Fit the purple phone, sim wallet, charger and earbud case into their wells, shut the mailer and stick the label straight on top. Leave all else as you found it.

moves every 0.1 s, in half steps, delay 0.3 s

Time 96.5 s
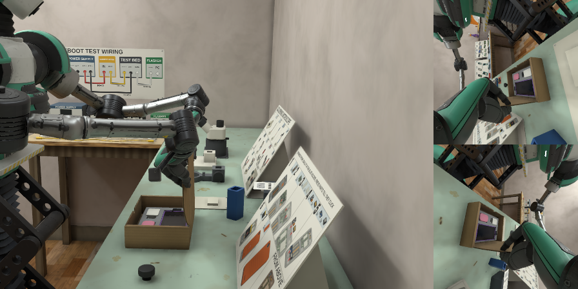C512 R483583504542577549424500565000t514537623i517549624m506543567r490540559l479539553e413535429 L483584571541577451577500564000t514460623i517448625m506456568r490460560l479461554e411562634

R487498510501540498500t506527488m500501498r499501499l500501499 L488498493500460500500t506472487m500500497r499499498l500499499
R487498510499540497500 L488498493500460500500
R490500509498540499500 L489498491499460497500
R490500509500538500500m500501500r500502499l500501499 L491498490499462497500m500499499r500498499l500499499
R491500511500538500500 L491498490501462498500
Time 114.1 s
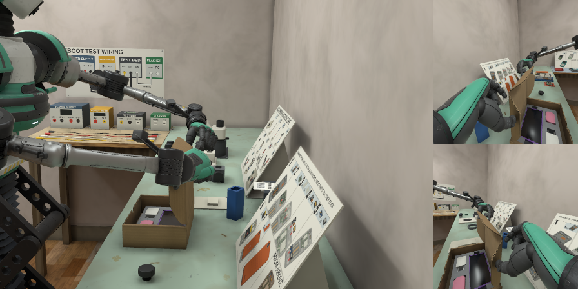C512 R485581508481570569564456563029t515516624i515577625m507544574r490540566l478539559e406542426 L485581567478570432440545566029t515484624i515422625m507456574r490460566l479461560e409541649

R469506521506496487500t502502500 L470506478495502487500
R457510510508492475500t503503500 L456508492489506476500
R448514504511490470500t503504500 L448514499487510468500t502497500
R448518504512490468500 L449518502487512468500
R451522503512488468500t503504500 L452522501489514469500t502496500i501505500l500500499
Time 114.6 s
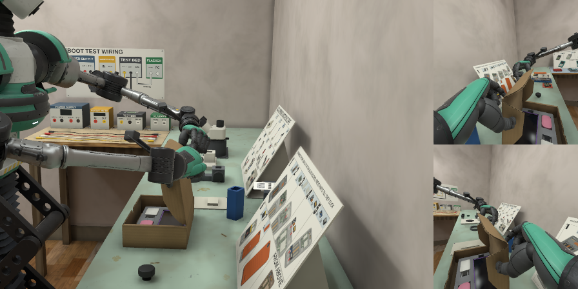C512 R479582515484570569559451564031t513514624i515577625m507544574r490540566l478539559e405543426 L479582560481570431443550566031t514486624i515422625m507456574r490460566l479461560e408542650

R455526503509486469500t502504500i500497500r500500499 L455526498489514469500t500494499i501509499m500500498r500500498l500499498
R458530502509484469500t501508499i500492499m500500498r500500497l500500498 L459530500491516470500i501508499m500500497r500500497l501500497
R461532500506482470500m500500497 L461534500493516471500t500492499i501508499m500500497l501500497
R466528498497482472500t501508499m500500497r500500497l501500497 L468530504503516473500m500500497r500500497l501500497
R473522497486484477500t500505500i501497500m500500497r500500497 L473524506515516476500t500495500i501505500m500500497r500500497
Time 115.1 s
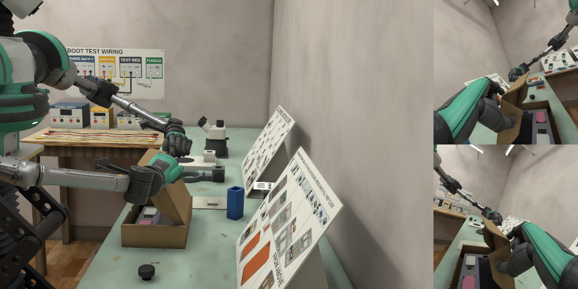C512 R467587516496567574536432564030t515515624i515576625m507544574r490540566l478539559e396549423 L467587560493567426467568565029t515485624i515425625m507456573r490460565l478461559e399548653

R477518492478484480500t500503500i501499500m500500497r500500497l501501498 L477520508522516479500t500497500i501503500m500500497l500499498
R478518491473484482500t500502500i501500500r500501498 L479518508528516481500t499499500r500499499l500499499
R479518493470486485500t499501500m500500499r500501500 L479518508530514485500t499499500i500502500m499500500l500500501
R481520494466488488500i500501500m500500501l500500501 L481518509532512486500t499500500m500500502r500500501
R481520494465490489500t500498500i499503500m500500506r500500502l500500502 L481522509533510488500t501502500i500497500m500500506r500500502
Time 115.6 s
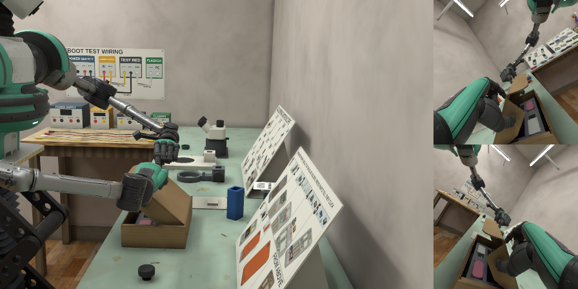C512 R460594515501575566511434574027t515517624i515574625m507544569r490540561l479540556e393550423 L460594562498575434493566575027t515483624i515425625m507456568r490460561l479460555e397549654

R483520493468492493500i499503500 L485520509532508492500l500500502
R490512493480494496500r500500502l500500502 L491514505521506496500i501497499r500500502
Rr500500502 Li501500500r500500502l500500502
L498500499l500500502
R499500502r500500502l500499501 Li501502500r500500502
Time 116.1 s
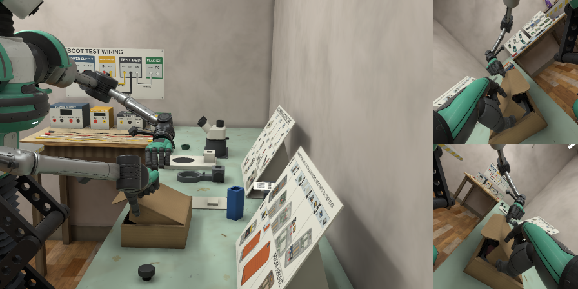C512 R455600512503590543498457590029t515517624i514578625m507544574r490541563l479540557e395544421 L456600565501590457506543590030t515484624i514421626m506456573r490459562l479460557e398543656

Li501502500
Rr500499501 Li501503500
Rl500500501
Ri501499500 Li501503500
Li501503500
Li501504500
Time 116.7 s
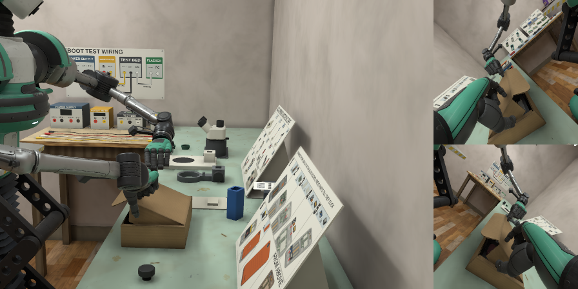C512 R455600512503591542497458591029t515517624i515578625m507544575r490540566l478539559e395543421 L456600565501591458507542591030t515484624i515421625m506456574r490459565l478460559e398542656

Ri500499501
Ri500499501 Le508484501
Le514470502
Le516464503
Li500503500e517466501
Ri500500499 Le515466500
Le516466498
Le517466496
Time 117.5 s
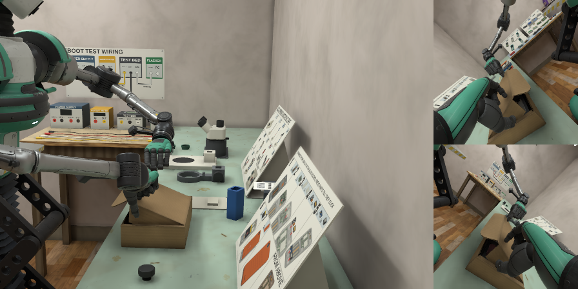C512 R455600512503591542497458591029t515517624i515577626m507544575r490540566l478539560e395543421 L455600565501591458507542591029t515484624i515423625m506456574r490459565l478460559e401538656

Le518466495
Le518464493
L499500502501500498500i500501499e519464491
Rt500496500i500504500 L499496502501498498500i500500499e511468496
Rt500493500i500507500 L495480502504484502500
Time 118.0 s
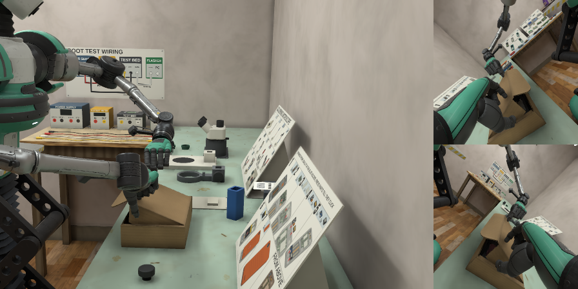C512 R455600512503591542497458591029t515517624i515577625m507544575r490540566l478539560e395543421 L455600565501591458507542591028t515484624i515424626m506456574r490459565l478460559e405529656

Ri500507500 L489466500504470506500i500499500
Ri500505500 L487462494504464506500
L487468490505464504500i500499501
Ri500500501 L489478484505464504500
L491488481504464506500i500499500
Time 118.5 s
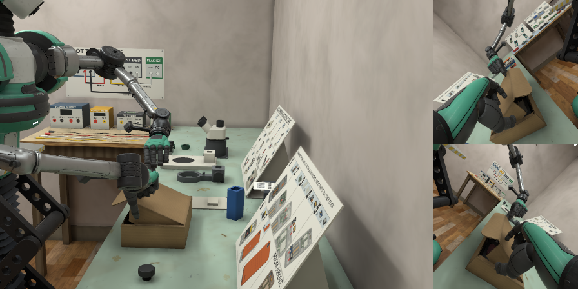C512 R455600512503591542497458591037t515511624i515583625m507544575r490540566l478539560e395543421 L455597565504592460496540591028t515484624i515424625m506456574r490459565l478460559e404521657

Ri500499500 L491492475502464505500
L493492475503464503500
L494496478503466503500e522466483
L493500482505468504500e515494491
Re500500500 L489502480506468507500e506528501
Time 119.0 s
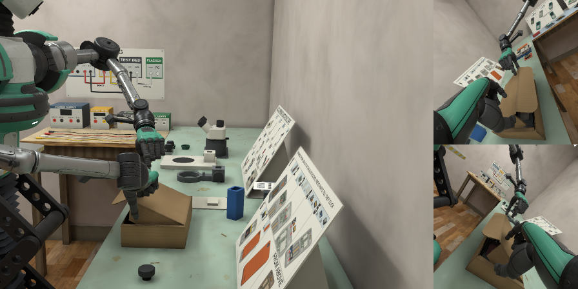C512 R455600512503591542497458591040t515509624i515585626m507544575r490540566l478539560e395543421 L452592561512593466465536586029t515484624i515423625m506456574r490459565l478460559e400513659

Ri500498500 L488500477506466507500e510536498
Ri500499500e503496499 L489500476504464506500e518538493
L492496473505462504500e529536484
Ri501499500 L494496473505462504500e539528475
L491500475505464504500
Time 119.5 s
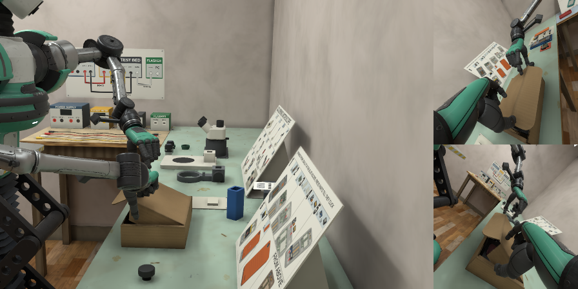C512 R455600512503591542497458591040t515509624i515585625m507544575r490540566l478539560e395544421 L450592555516595474438530573029t515484624i515423625m506456574r490459565l478460559e404513656

L493498475505464504500
L491498475505462504500
L494500473505462504500
L494504473505464504500
Ri501499501 L498510473505464504500e556520426
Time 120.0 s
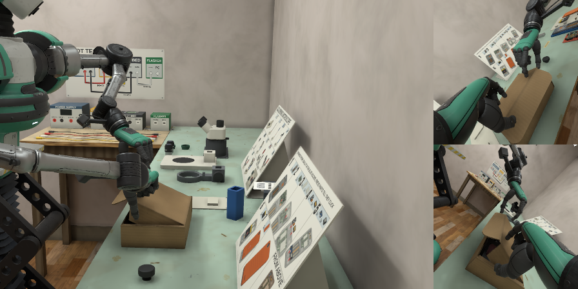C512 R455600512503591542497458591040t515509624i515585625m507544575r490540566l478539560e395543421 L448592549519597484417524550029t515484624i515423625m506456574r490459565l478460559e415520649

R500500500 L499514471504464506500e550522424
R520482500497500501500 L504522471504462506500e544530419
R546458500494500504500 L506528470505464504500
R573462518492500508500 L505522478505474504500
R588490542489500510500 L502512490
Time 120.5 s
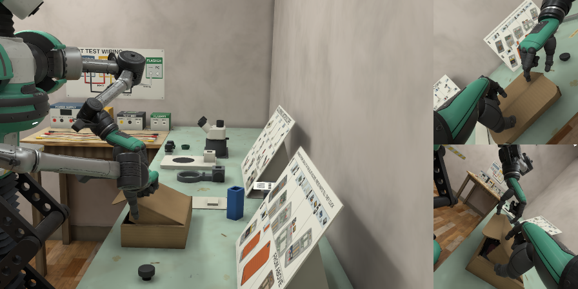C512 R455600512503591542497458591040t515509624i515584626m507544575r490540566l478539560e395543420 L447594543517598494404518520029t515484624i515423625m506456574r490459565l478460559e429525631

R594512560486498513500i499501499 L501504498500498500500
R596518565485498515500 Li500501501
R592522564486500513500
R588528559486500512500 Lt500499501
R561544541489500506500 Lt500498501
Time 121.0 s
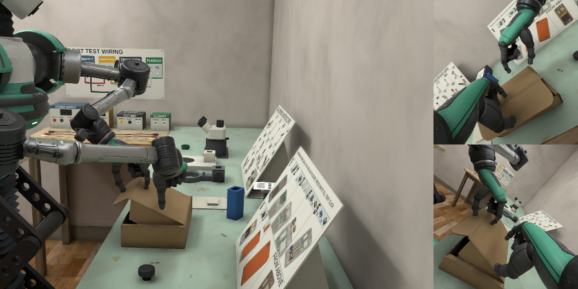C512 R473596519496594535499465594039t515509624i516584626m507544575r490540566l478539560e412545432 L448598539515599500401515502030t515485624i515422625m506456574r490459565l478460559e434531620

R524566519
R499578502498502499500
R490574498
R485550500 Lt500498499i500501499
R480522502 Li501501499
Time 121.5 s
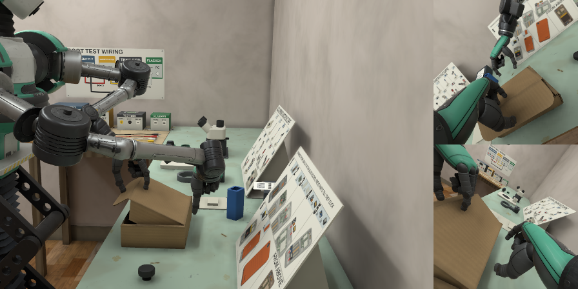C512 R490606531486596526501474597040t515510624i515585625m507544575r490540566l478539560e428548458 L448598539515599499401515502030t515484625i515423626m506456574r490459565l478460559e434531619

R483504499
hold
Li500501500
hold
Rt502499501i501499501
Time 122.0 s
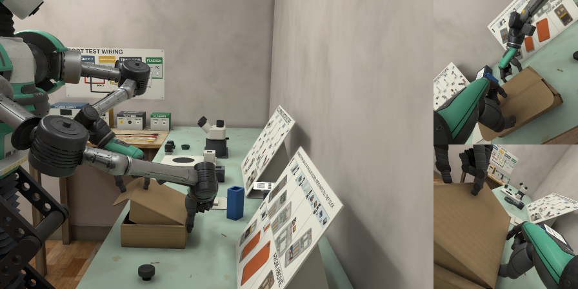C512 R487617531487596526502474597040t514510624i515585625m507544575r490540566l478539560e426552458 L448598539515599499401515502029t515484624i515423625m506456574r490459565l478460559e434531620

Rt503499501
hold
Rt503499500i501500500
Rt502504500i501495500m500500499
Rt502512499i501488499m500500497r500500498l501500498
Rt502517498i502482498r500500497 Lt501499500
Rt502512499i501489499m500500497l501500497 L500502500501500494500i499500501
Rt501501500i500499500m500500497r500500497 L499506502501500483500
Rt501494501i500506501m500500497r500500497l500500498 L497508501501500478500
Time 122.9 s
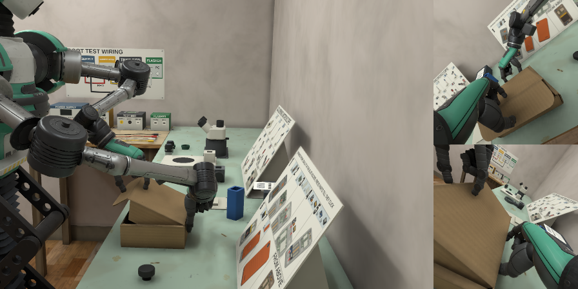C512 R487617530487596526502474597031t514515624i515578625m507544573r490540565l479539559e426552457 L448598539515599499401515502029t515484624i515423625m506456574r490459565l478460559e434531620

Rt501492501i500508501m500500497l500500498 L497510501500500476500t500498500
Rt501493500i500508500m500500497r499501498l500500498 L504512500499498478500
Rt501494500i500506500m500500499l500501499 L513514499501500478500i501500499e505508478
Rt501495500i500504500m500500501r500501500 L522514501e503502488
Ri500503500m500500502r500500502l500500501 L526514500499500497500e500498500
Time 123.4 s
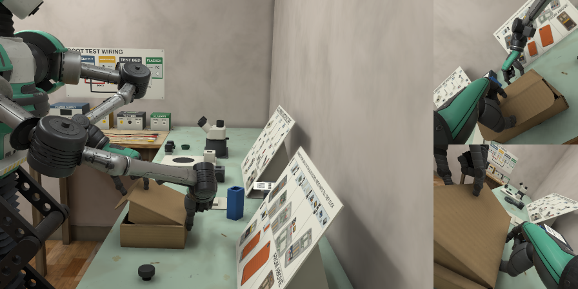C512 R487617530487596526502474597028t514518624i515576625m507544568r491540561l479540555e426552457 L448599539530595499405530502029t515484624i514423626m506456574r490459565l478460559e434533617

Rt501497500i500503500m500500503r500500503l500499502 L525516502499498508500
Rl500499502 L523516501500498515500t500496500
Rm500500503r500500502l501500502 L517516501501500513500t500495500
Rt501498500i500502500 L511516500t500493500
Rr500500501 L504516502t500491500
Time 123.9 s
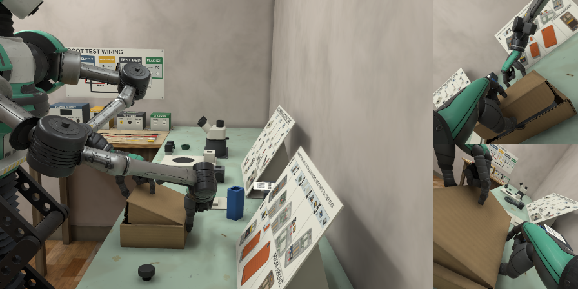C512 R487617530487596526502474597035t514513624i515581625m507544570r490540562l478540556e426552457 L453603539533594500406533502032t515487624i515423625m506456574r490459565l478460559e435534615

Rr500500501l500500501 L499518502t500490499
Rm500500501 L497516501t500488499
Rr500500501
Ri501502500 L504506502500500500500t501487499i500503501
hold
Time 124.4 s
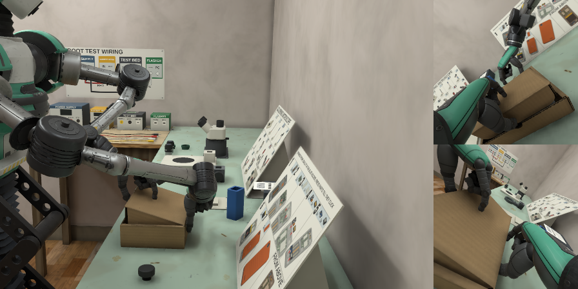C512 R487617530487596526502474597036t513512624i514581625m507544572r490540564l479540558e426552458 L453606539529596500404529502035t515488625i515421625m506456574r490459565l478460559e434535616

Lt501486498i500504501
Lt501489499i500500501
L506506502501498507500t501496499i500494500
L507508505501498513500t501503500i500486500
L505508504501498518500t501505500i500486499
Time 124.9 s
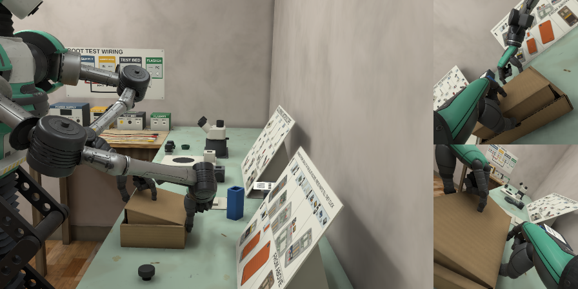C512 R487617530487596526502474597036t513512624i515582625m507544573r490540565l479540558e426552458 L453607539530595499405530502034t515487625i515420626m506456574r490459565l478460559e434536616

L501504503500498515500t500505500i500489499e499490506
L497500501499500513500t500505500
L494498499500500511500t500506500
L492498499501500509500i501500500
L493500501501500507500t499503500i501502500
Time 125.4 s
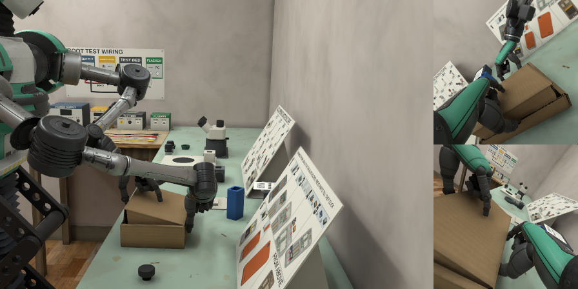C512 R487617530487596526502474597037t514511624i515582625m507544573r490540565l479540558e426552457 L453608539520598500402520501048t516493624i515404625m506456574r490459565l478460559e434535617

L493502501499500506500i501504501
L492502499499500506500i501506501
Rl500499501 L492502499i500508501
L494502499500500504500i500510501
Rt501499500i500501500m500500501r500500501 L496510500i500511501
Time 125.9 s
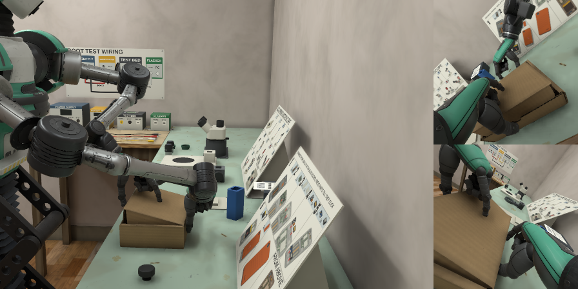C512 R486617531486596526502474597037t514511624i515583625m507544573r490540565l479540558e426552458 L451608539514599500401514501055t515498624i515400624m506456574r490459565l478460559e433534618

L495518502500500500500i501511502
Rr500500501 L495518502i501511502
L496510500i501511502
hold
L500500500500500500500
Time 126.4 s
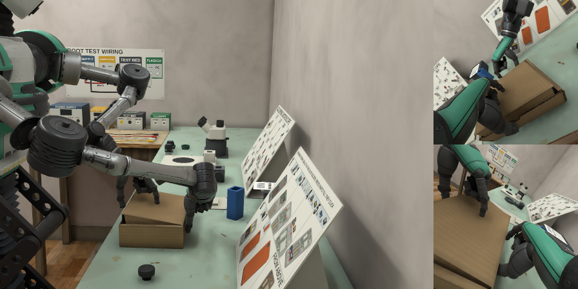C512 R486617531486596526502474597039t515510624i515584625m507544574r490540566l478539559e426552458 L450609539513599500401513501053t515499624i515405625m506456574r490459565l478460559e433535618

Li500510501
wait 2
Li501506500
hold
L496506500
L494510499500502500500i501505500
L492514499
L492514499501502498500i500504500
L494514499i500503501
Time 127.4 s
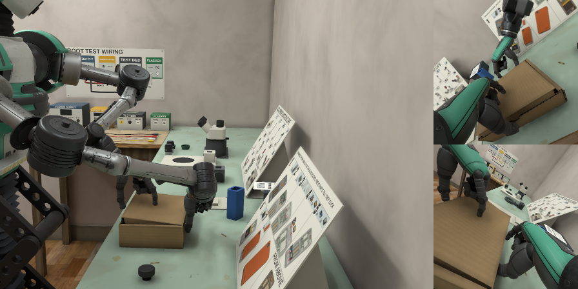C512 R486617531486596526502474597039t515510624i515584625m507544574r490540566l478539559e426552458 L450610539514599500401514501050t515499624i515410625m506456574r490459565l478460559e433535618

L494516499
L497516501500500500500i501503501
L497516501499500497500i501503500
L497518501501500498500
Li501503500
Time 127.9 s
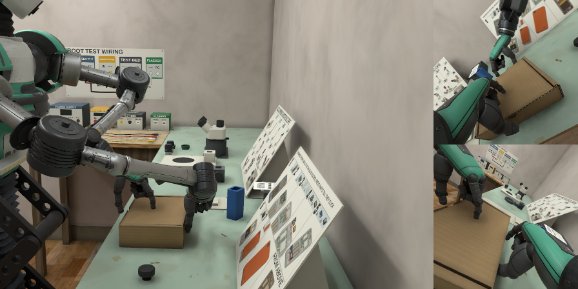C512 R486617531487596526502474597039t515510624i515584625m507544574r490540566l478539559e426552458 L449613539516599500401516502051t515499624i515409626m506456574r490459565l478460559e433537617

L502500501499500502500i501503501
Rt500499500 L502498501500500504500
hold
L500502500i501500500
hold
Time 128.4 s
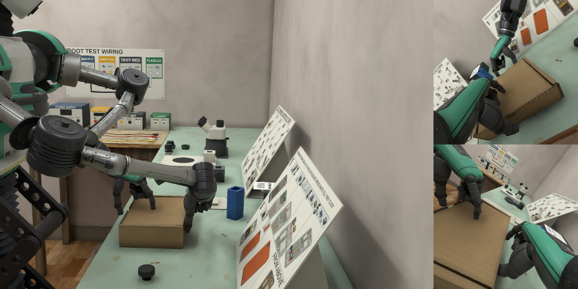C512 R486617531486596526502474597039t515510624i515584625m507544574r490540566l478539559e426552458 L449613539519598499402519502051t515499624i515409626m506456574r490459565l478460559e433539617

hold
R513464499t500503500i500497500 L502458501500500504500t500498500i500502500
R524428500t500508500i500491500 L509418504t500493500i499507500e502456520
R519406495503500499500t500512500i500487500 L537416520501502498500t500489500i499511500e497444533
R499410487504502495500t500511500i500489500 L564448538501504492500t500489500i500511500e487454546
